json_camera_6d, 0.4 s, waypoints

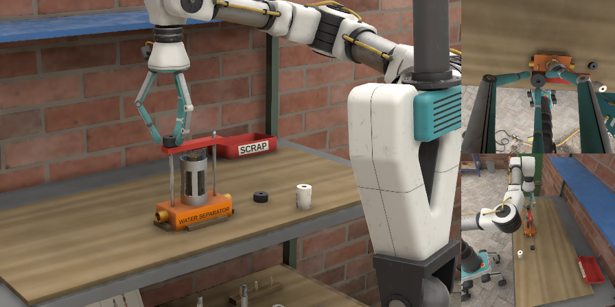R -125 -34 1614, 0 96 28, 98 -5 17, 39, tips 0 -26 199, 22 13 199, -23 13 199. Base. Camera 637, -1 -96 -29
{"arm": {"position": [-0.125, -0.034, 1.614], "rotation": [-0.181, -0.274, 0.945, 0.983, -0.053, 0.173], "gripper": 0.039, "thumb": [0.000, -0.026, 0.199], "index": [0.022, 0.013, 0.199], "middle": [-0.023, 0.013, 0.199]}, "base": [0.000, 0.000, 0.000]}

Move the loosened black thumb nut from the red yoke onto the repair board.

{"arm": {"position": [-0.126, -0.034, 1.614], "rotation": [0.357, -0.260, 0.897, 0.934, 0.100, -0.343], "gripper": 0.040, "thumb": [0.000, -0.026, 0.199], "index": [0.023, 0.013, 0.199], "middle": [-0.022, 0.013, 0.199]}, "base": [0.000, 0.000, 0.000]}
